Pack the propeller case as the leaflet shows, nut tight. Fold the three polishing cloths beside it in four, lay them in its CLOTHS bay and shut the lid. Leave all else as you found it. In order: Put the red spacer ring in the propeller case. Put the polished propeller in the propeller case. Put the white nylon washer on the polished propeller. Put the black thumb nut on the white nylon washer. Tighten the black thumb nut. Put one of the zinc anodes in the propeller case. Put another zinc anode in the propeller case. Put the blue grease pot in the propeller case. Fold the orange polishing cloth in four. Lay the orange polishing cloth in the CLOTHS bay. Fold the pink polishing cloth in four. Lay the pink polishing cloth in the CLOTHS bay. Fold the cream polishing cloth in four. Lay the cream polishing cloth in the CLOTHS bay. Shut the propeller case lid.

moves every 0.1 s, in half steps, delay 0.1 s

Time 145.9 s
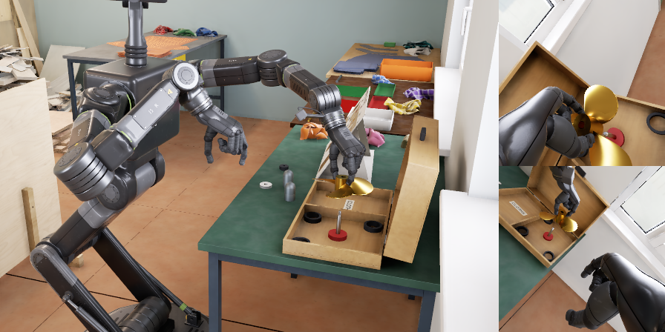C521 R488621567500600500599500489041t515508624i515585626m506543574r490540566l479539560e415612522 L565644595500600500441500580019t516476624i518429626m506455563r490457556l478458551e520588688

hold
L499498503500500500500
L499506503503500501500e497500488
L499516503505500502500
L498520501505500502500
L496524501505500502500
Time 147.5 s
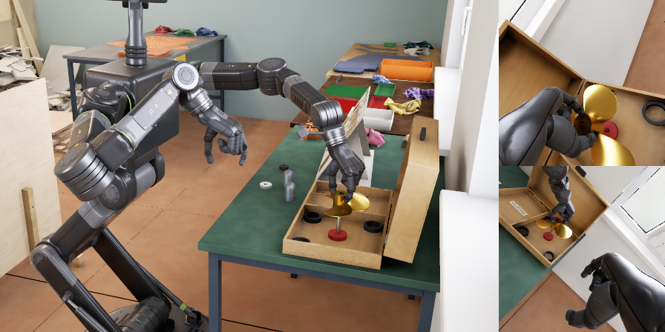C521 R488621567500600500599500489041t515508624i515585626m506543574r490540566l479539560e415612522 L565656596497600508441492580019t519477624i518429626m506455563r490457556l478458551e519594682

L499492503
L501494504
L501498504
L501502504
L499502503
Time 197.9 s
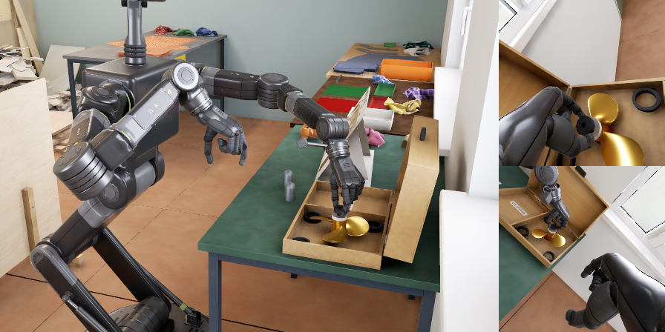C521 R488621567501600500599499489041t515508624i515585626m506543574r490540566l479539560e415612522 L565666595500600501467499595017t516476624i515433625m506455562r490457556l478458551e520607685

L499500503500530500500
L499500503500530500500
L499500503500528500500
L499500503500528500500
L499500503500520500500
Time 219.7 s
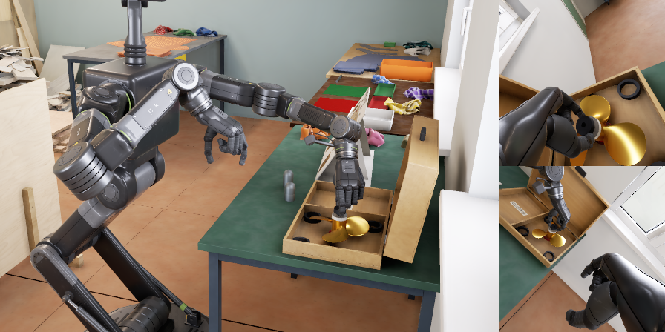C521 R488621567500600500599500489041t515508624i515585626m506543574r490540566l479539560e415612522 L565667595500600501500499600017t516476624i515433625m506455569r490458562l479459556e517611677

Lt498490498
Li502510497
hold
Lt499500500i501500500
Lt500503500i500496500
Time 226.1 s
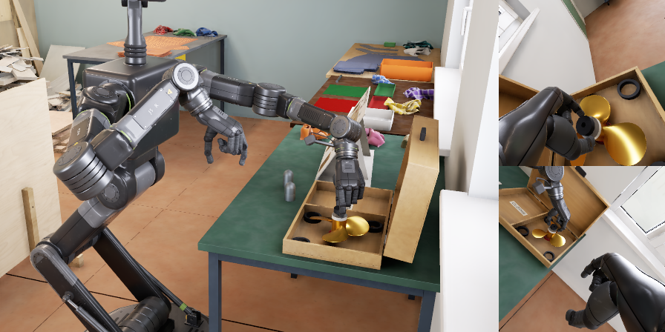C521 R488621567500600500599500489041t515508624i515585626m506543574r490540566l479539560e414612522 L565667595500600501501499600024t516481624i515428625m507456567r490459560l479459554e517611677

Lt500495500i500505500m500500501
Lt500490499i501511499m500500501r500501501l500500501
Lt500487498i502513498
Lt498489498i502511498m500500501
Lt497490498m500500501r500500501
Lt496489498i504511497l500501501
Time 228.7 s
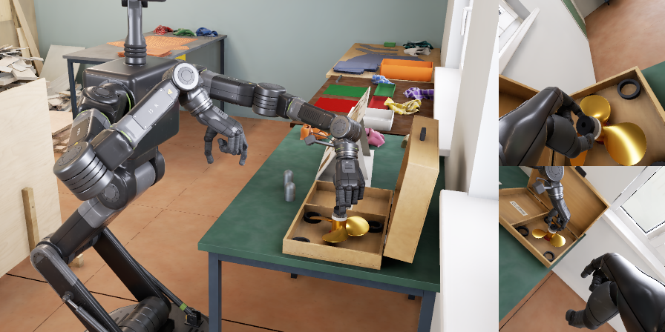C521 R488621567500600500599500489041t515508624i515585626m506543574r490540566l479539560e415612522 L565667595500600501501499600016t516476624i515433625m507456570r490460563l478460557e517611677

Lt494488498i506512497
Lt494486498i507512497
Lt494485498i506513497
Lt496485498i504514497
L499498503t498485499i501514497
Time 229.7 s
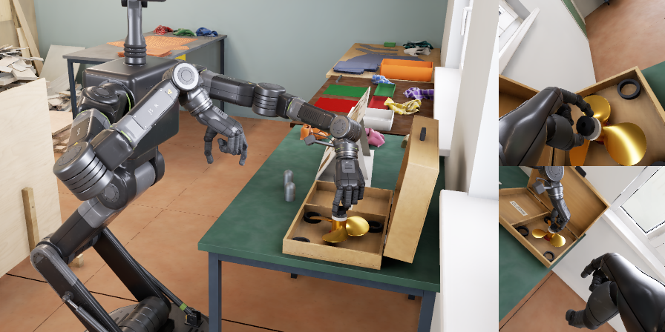C521 R488621567500600500599500489041t515508624i515585626m506543574r490540566l479539560e415612522 L565667595500600501500499600008t496470624i533438625m507456570r490460563l478460557e517611676

Lt515509500i486491500
Lt519508500i482493500
Lt515503500i487498500
Lt508496499i494505499
Lt503489498i500511498
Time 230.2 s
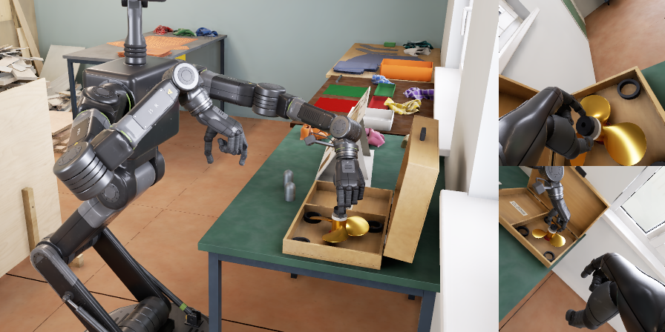C521 R488621567501600500599499489041t515508624i515585626m506543574r490540566l479539560e415612522 L565667595500600501501499600022t514480624i516428626m507456570r490460563l478460557e517611676

Lt501487498i501513498
Lt497489498
Li502511498
Lt495489498i504511497
Lt494488498i506512497
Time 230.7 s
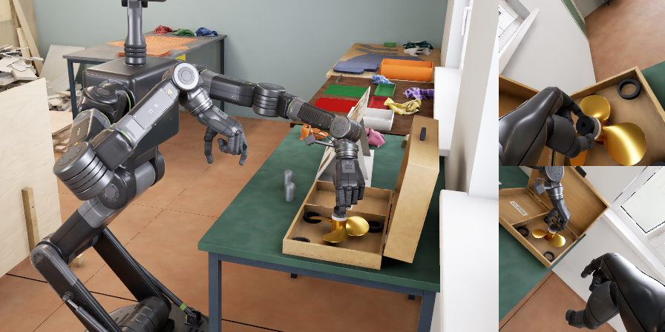C521 R488621567501600500599499489041t515508624i515585626m506543574r490540566l479539560e415612522 L565667595500600501501499600017t515476624i515432626m507456570r490460563l478460557e517611677

Lt494487498i507512497
Lt494485498i506513497
Lt495485498i504514497
Lt497485499i502514497
L499498503t500486499i500513497
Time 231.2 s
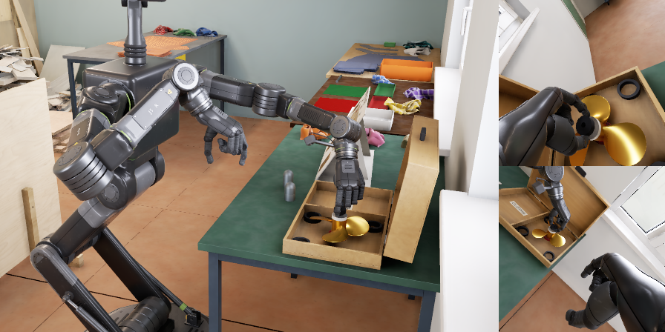C521 R488621567500600500599500489041t515508624i515585626m506543574r490540566l479539560e415612522 L565667595500600501500499600011t504472624i527436625m507456570r490460563l478460557e517611676

Lt495498500i503502500
Lt495501500i504498500
Lt496503500i503497500
Lt503507500i497494500
Lt512509500i489491500
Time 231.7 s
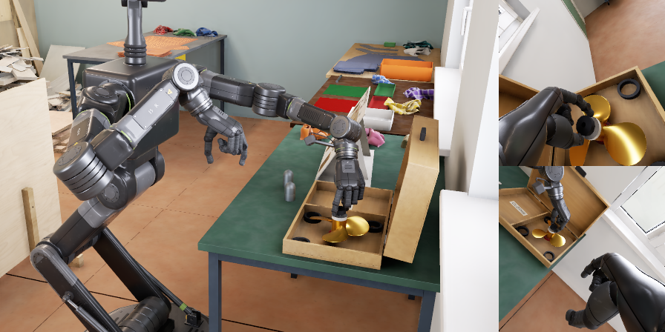C521 R488621567500600500599500489041t515508624i515585626m506543574r490540566l479539560e415612522 L565667595500600501500499600008t496470624i534438625m507456570r490460563l478460557e517611676

Lt518509500i482492500
Lt517505500i484496500
Lt511499499i491502499
Lt505492498i498509498
Lt501488498i501513498
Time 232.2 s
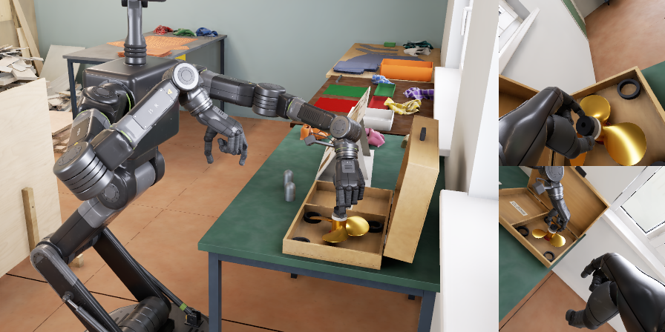C521 R488621567501600500599500489041t515508624i515585626m506543574r490540566l479539560e415612522 L565667595500600501501499600022t515480625i516428626m507456570r490460563l478460557e517611676

Lt498489498
Lt497489498i502511498
Lt495489498i503511498
Lt495488498i505511497
Lt494487498i506512497
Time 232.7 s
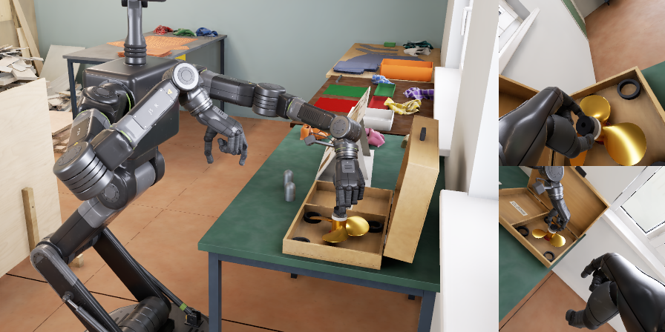C521 R488621567501600500599499489041t515508624i515585626m506543574r490540566l479539560e415612522 L565667595500600501501499600017t515476624i516433625m507456570r490460563l478460557e517611677

Lt494486498i506513497
Lt495485498i506513497
Lt496484498i503514497
Li501514497
L499498503t495496500i503503500
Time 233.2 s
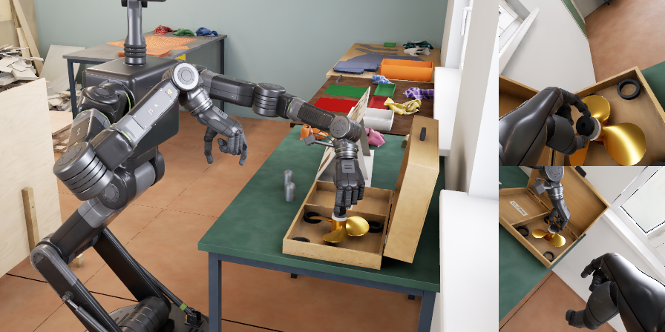C521 R488621567500600500599500489041t515508624i515585626m506543574r490540566l479539560e415612522 L565667595500600501500499600010t503472624i529437625m507456570r490460563l478460557e517611676

Lt495500500i504500500
Lt495502500i503498500
Lt500505500i500496500
Lt508508500i492492500
Lt516509500i484491500
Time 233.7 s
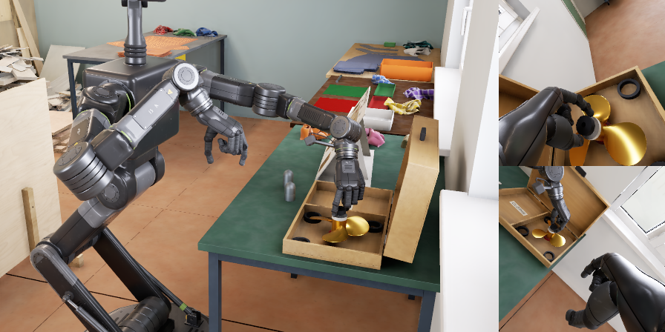C521 R488621567500600500599500489041t515508624i515585626m506543574r490540566l479539560e415612522 L565667595500600501500499600009t496471624i534437625m507456570r490460563l478460557e517611676

Lt519507500i483493500
Lt513502500i488499500
Lt507495499i496506499
Lt502488498i500512498
Lt501487498i502513498
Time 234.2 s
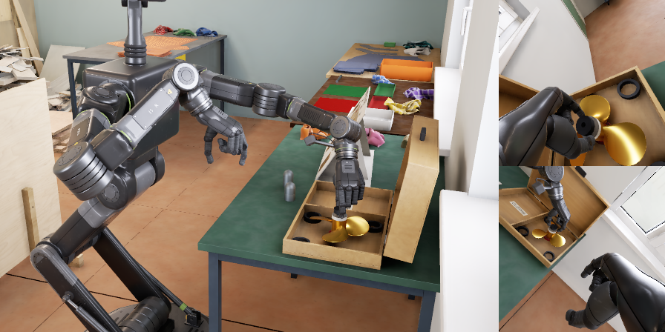C521 R488621567501600500599499489041t515508624i515585626m506543574r490540566l479539560e415612522 L565667595500600501501499600022t516479624i515429626m507456570r490460563l478460557e517611677

Lt497489498
Li502511498
Lt495489498i504511497
Lt494488498i505512497
Lt494486498i507513497
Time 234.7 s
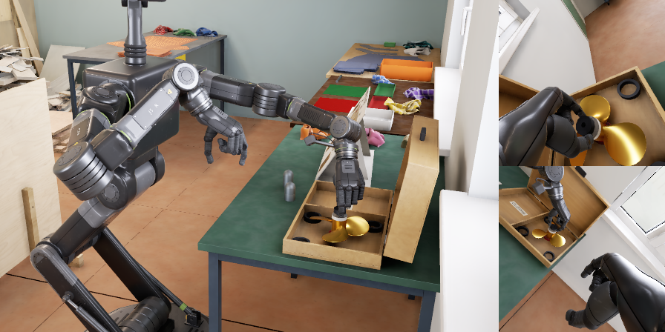C521 R488621567501600500599499489041t515508624i515585626m506543574r490540566l479539560e415612522 L565667595500600501500499600017t513476624i517432626m507456570r490460563l478460557e517611677

Lt494485498i506514497
Lt496484498i505514497
Lt498485499i502514497
Lt500486499i499513497
Lt495499500i503501500
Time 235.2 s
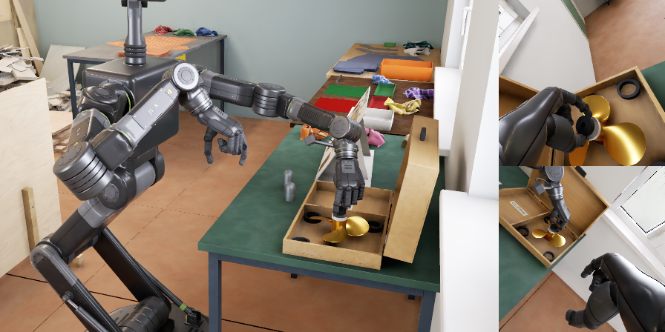C521 R488621567500600500599500489041t515508624i515585626m506543574r490540566l479539560e415612522 L565667595500600501500499600007t501470624i531439626m507456570r490460563l478460557e517611677

Lt494502500i503498500
Lt497504500i502496500
Lt505507500i496493500
Lt514509500i487491500
L497498503t519509500i482492500
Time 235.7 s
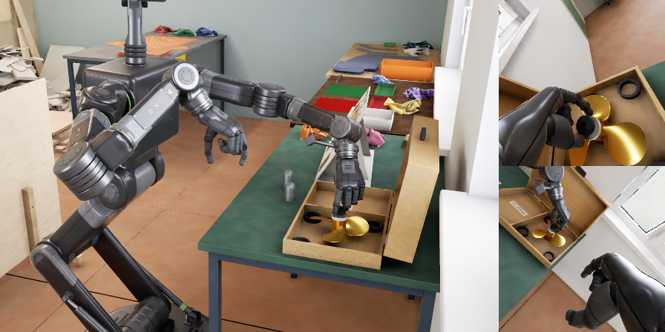C521 R488621567500600500599500489041t515508624i515585626m506543574r490540566l479539560e415612522 L565667595500600501501499600013t499473625i531434626m507456570r490460563l478460557e517611676

Lt516504499i486497499
Lt509497499i493504499
Lt504490498i499510498
Lt501487498i501513498
Lt498489498
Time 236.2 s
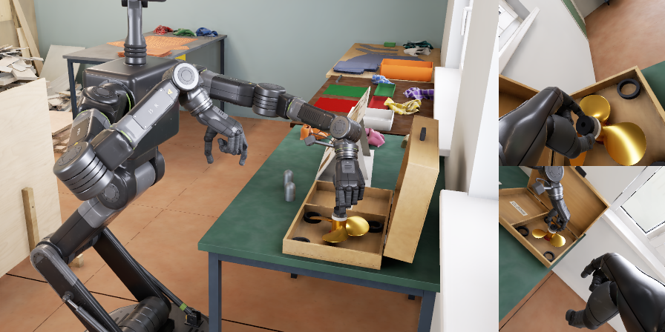C521 R488621567500600500599500489041t515508624i515585626m506543574r490540566l479539560e415612522 L565667595500600501501499600017t517476624i515432625m507456570r490460563l478460557e517611677

Lt497490498i502511498
Lt496489498i504511498
Lt495488498i505512497
Lt494487498i506513497
Lt494486498i506514497
Lt495485498i505514497
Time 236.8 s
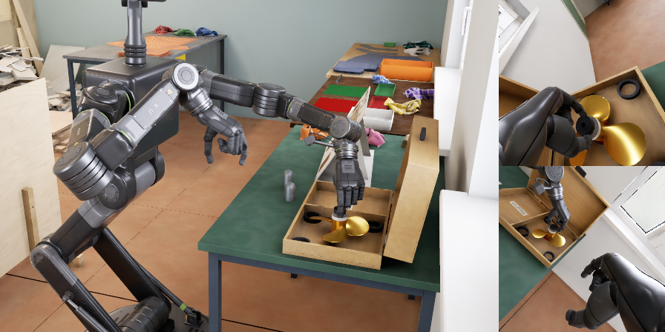C521 R488621567501600500599499489041t515508624i515585626m506543574r490540566l479539560e415612522 L565667595500600501500499600016t510476624i521433625m507456570r490460563l478460557e517611677

Lt497484498i503514497
Lt499485499i500514497
Lt495497500i503503500
Lt495501500i504499500
Lt496503500i503497500
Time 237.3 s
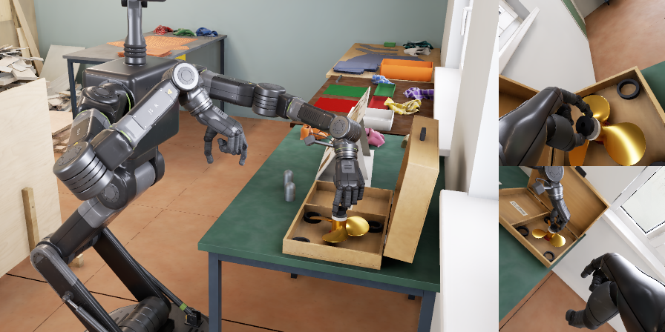C521 R488621567501600500599499489041t515508624i515585626m506543574r490540566l479539560e415612522 L565667596500600501500499600006t499469624i532439625m507456570r490460563l478460557e517611677

Lt501506500i498495500
Lt510509500i490492500
Lt517509500i483491500
Lt518507500i483494500
Lt512500499i490501499
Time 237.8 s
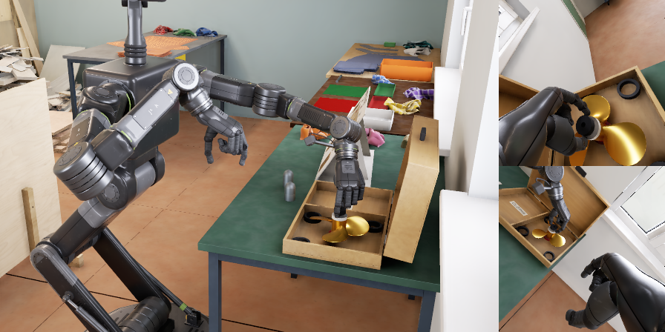C521 R488621567500600500599500489041t515508624i515585626m506543574r490540566l479539560e415612522 L565667595500600501501499600019t505477624i525430626m507456570r490460563l478460557e517611677

Lt506493499i497508499
Lt502487498i501513498
Lt498488498i501512498
hold
Lt496490498i503511497
L499498503t496489498i505512497
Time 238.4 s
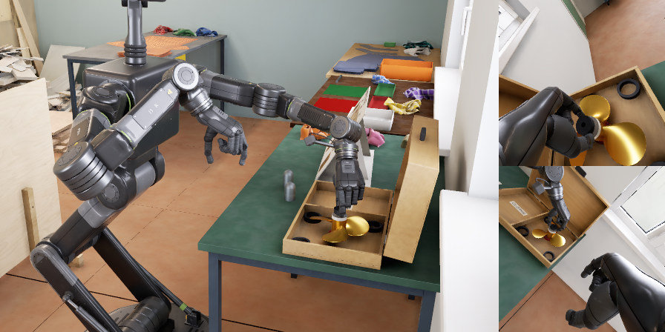C521 R488621567500600500599500489041t515508624i515585626m506543574r490540566l479539560e415612522 L565667595500600501501499600017t515476624i515432625m507456570r490460563l478460557e517611677

Lt494488498i507512497
Lt494486498i507513497
Lt494485498i505514497
Lt496484498i503514497
Lt498485499i501514497
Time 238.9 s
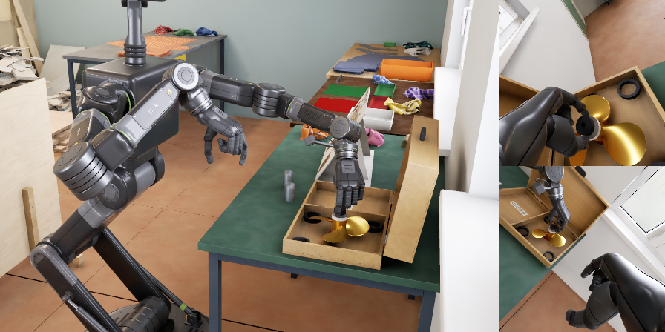C521 R488621567500600500599500489041t515508624i515585626m506543574r490540566l479539560e415612522 L565667595500600501501499600013t505474624i526435625m507456570r490460563l478460557e517611676

Lt495496500i504504500
Lt495499500i504501500
Lt495502500i503498500
Lt499504500i501497500
Lt507508500i494493500
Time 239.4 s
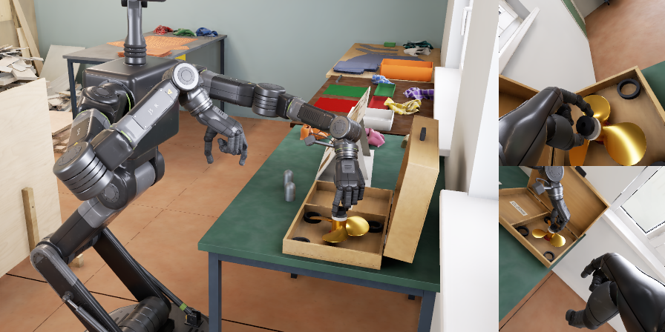C521 R488621567500600500599500489041t515508624i515585626m506543574r490540566l479539560e415612522 L565667595500600501500499600008t496470624i533438625m507456570r490460563l478460557e517611676

Lt515509500i486491500
Lt519508500i482493500
Lt515503500i487498500
Lt508496499i494505499
Lt502489498i499511498
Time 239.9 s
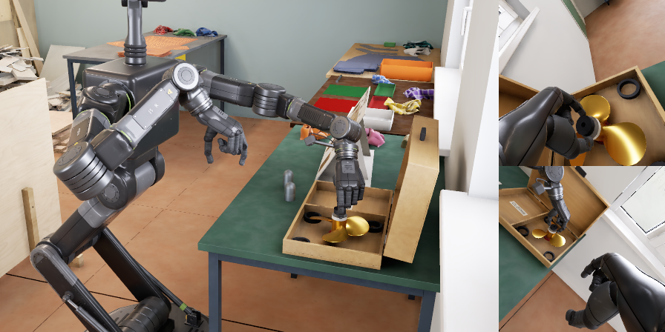C521 R488621567501600500599499489041t515508624i515585626m506543574r490540566l479539560e415612522 L565667595500600501501499600022t515480624i516428626m507456570r490460563l478460557e517611676

Lt500487498i501513498
Lt498489498
Lt497490498i503511498
Lt495489498i504511497
Lt495488498i506512497
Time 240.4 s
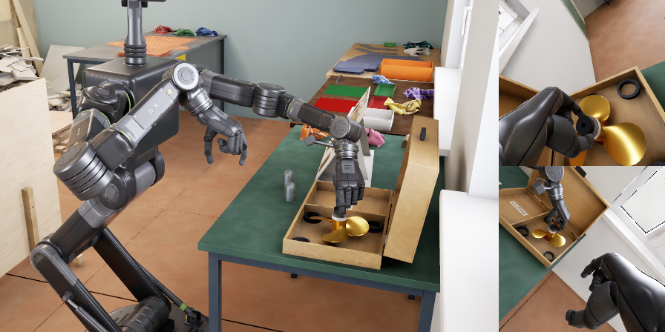C521 R488621567501600500599499489041t515508624i515585626m506543574r490540566l479539560e415612522 L565667595500600501501499600017t515476624i516432626m507456570r490460563l478460557e517611676

Lt493487498i506512497
Lt494485498i506513497
Lt495484498i504514497
Lt497484499i502515497
Li500514497
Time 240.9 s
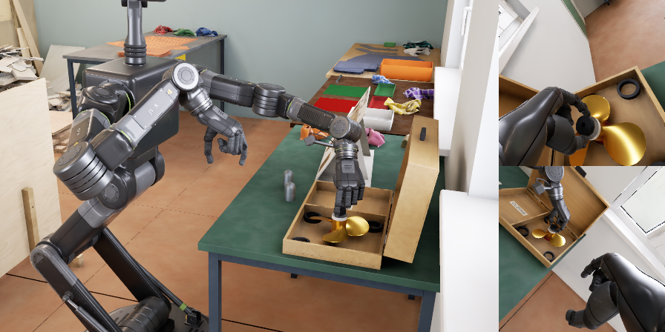C521 R488621567500600500599500489041t515508624i515585626m506543574r490540566l479539560e415612522 L565667595500600501500499600011t503472624i528436626m507456570r490460563l478460557e517611676

Lt496498500i504503500
Lt495501500i504499500
Lt496503500i503497500
Lt502506499i497494499
Lt512509499i489491499
